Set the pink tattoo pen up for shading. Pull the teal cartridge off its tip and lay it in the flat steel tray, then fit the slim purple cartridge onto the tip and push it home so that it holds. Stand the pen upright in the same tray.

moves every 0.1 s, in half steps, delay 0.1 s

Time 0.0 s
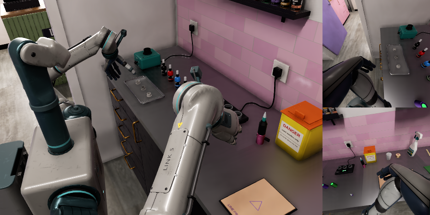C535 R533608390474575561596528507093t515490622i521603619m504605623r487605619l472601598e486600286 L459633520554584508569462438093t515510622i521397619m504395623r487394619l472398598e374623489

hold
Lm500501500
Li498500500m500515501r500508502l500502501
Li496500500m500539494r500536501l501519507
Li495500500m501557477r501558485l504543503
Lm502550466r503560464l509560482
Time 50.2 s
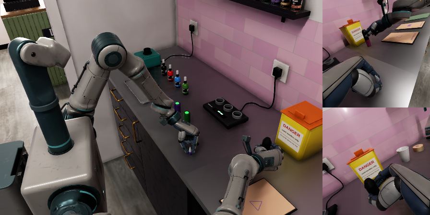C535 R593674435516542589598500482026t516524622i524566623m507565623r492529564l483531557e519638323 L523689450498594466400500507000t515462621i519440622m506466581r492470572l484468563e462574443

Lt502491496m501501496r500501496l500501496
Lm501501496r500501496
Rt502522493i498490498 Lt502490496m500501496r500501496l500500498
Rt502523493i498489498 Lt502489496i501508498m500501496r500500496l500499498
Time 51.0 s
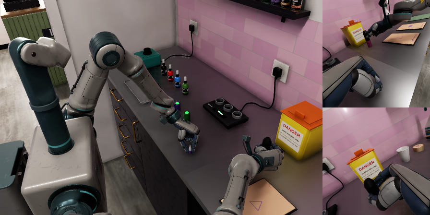C535 R593674435516542589598500482026t516525622i523566623m506565622r492529564l483531557e519638323 L523686450498594466400500505000t515464622i516440622m507468572r492472565l483469556e461573442

Rt501516495m500491497 L522408494500488500500m500499498r500499498e446474447
Ri499493499m500492497 L529400494500486500500t502486495i501511497e447480445
Ri499492498 L534402494499486502500t502484494i502513496e456488446
Rt501517495m499491496 L546410493499486502500t503482493i503516495e478500447
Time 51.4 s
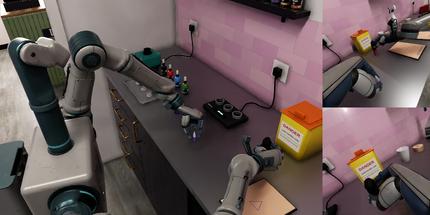C535 R593674434516542589598500482026t515524622i523566623m507565622r492529564l483531557e519638323 L528666449502594466400500496000t515464621i516440622m507467570r492471564l483469556e450568432

L562424490500486500500t503480492i503519494e499508458
L575446487500486500500t503482493i503518495e513506489
Rt502521494i499490498m500489496 L585466486499484502500t502490496i502511497e523504516
Rt502522493 L586486488498484499500t502490496i501508498e534508529
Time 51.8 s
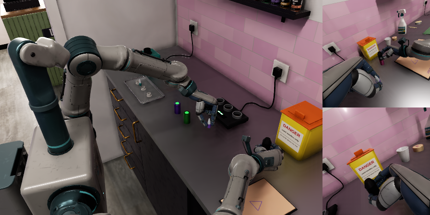C535 R593674434516542589598500482026t515524622i523566623m506565622r492529564l483531557e519638323 L543651447505594467401500485000t515463622i517441622m507467570r492471564l483469556e448569424

Rt502523493i499489498m500488496 L586496488498486499500t502488495i501509497e542514532
Rt502522493m499489496 L587500487500486500500t502485494i501511497e548520529
Rt502521494i498490498 L588502485501488498500t502483493i502515495e551524523
Rt502518494i498491498m499491496 L588502485501488498500t502481492i503519494e554530518
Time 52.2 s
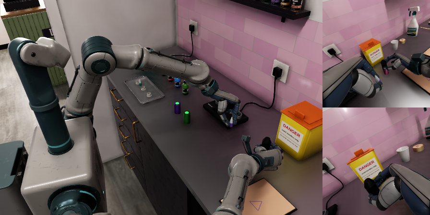C535 R593674435516542589598500482026t515524622i524566623m506565622r492529564l483531557e519638323 L562650444507594467403499475000t516463621i516439622m507467570r492471564l483469556e457572430

Rt501517495i499492498m500491497 L588502489499488497500t503479491i504522493e555536514
Rt501515495i499493498m500492497 L588504489499486497500t503478490i504523492e557542510
Rt501515496 L583504489500488500500e555546509
L569502490500490500500t503479491i499519493e547542507
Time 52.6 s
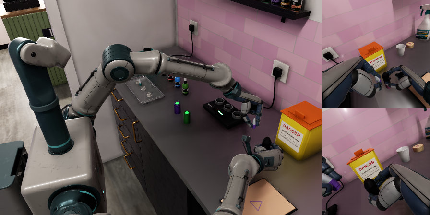C535 R593674435516542589598500482026t515524622i523566623m507565622r492529564l483531557e519638323 L581650441511594468406500467000t515463622i519441622m507467570r492471564l483469556e470580433

Rt502519494i499492498m499491496 L551502493501492498500t504481492i501517494e534534506
Rt502521493i499491498m499490496 L525502496t504482492i502516495
Rt502522493i499490498m499489496 L507502500t504485494i502513496
Rt502523492 Lt502490496i501508498
